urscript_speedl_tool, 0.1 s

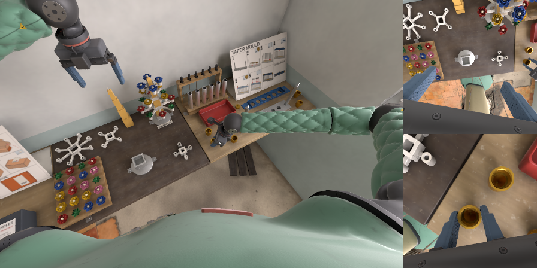R 68 799 442, -33 94 9, 29 1 96, 35. L -311 374 423, 0 100 0, 99 0 12, 110. Base. Camera 838, 0 85 52, 100 0 0

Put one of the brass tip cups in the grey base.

speedl(in_tool([-0.033, 0.047, -0.173, 0.02, -0.01, 0.00]), a=5) # right
rq_move(196) # right
speedl(in_tool([0.000, 0.000, 0.000, 0.00, 0.00, 0.00]), a=5) # left
rq_move(0) # left
set_base([0.000, 0.000, 0.00])
